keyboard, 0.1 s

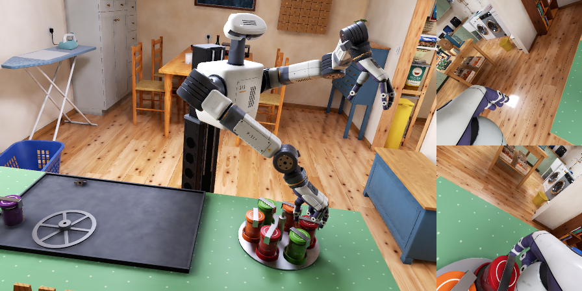R 333 597 807, 0 100 0, 94 0 -34, 40, tips 14 10 124, 15 83 125, 7 45 63, -10 43 56, -22 42 51. L 523 270 1040, 0 100 0, -75 0 66, 96, tips 15 12 123, 21 -106 124, 4 -106 125, -13 -107 122, -28 -104 102. Base. Camera 684, 4 42 91, 100 -9 0

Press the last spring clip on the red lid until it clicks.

R> a1 r1 x15
